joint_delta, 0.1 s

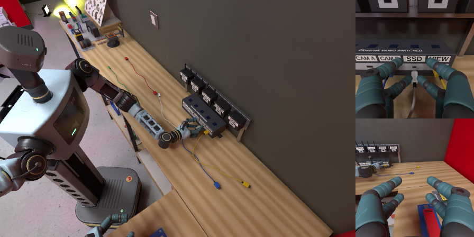R joints 21 124 -72 129 61 46 108, 396 -363 1075, 83 52 -21, 53 -85 0, 44, tips 19 -30 131, 19 30 131, -19 29 131, -19 -30 131. L joints 35 9 -56 63 134 79 8, 640 205 905, 76 62 -21, 63 -77 0, 41, tips 19 28 131, 19 -29 131, -19 -11 130, -19 11 130. Torso joints 753. Base. Camera 580 -488 1852, -5 62 -79, 100 7 0

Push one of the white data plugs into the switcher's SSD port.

R500500500500500500500499t500500500i500500500m500500500r500500500 L502500501496501496500499t500500500i500500499m500547453r500453453 B500500500
